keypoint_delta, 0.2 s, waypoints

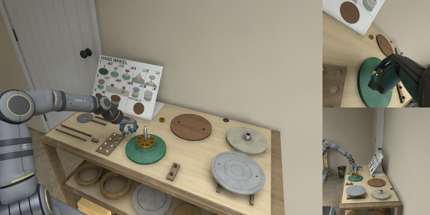R -133 630 727, 5 100 -8, 89 -1 46, 5, tips 15 26 90, 15 50 91, 5 37 54. Base. Camera 701, 1 55 84, 100 -2 0

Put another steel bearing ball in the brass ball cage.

R535483501515499492503499494t501505498i501494497m500500500 B500500500
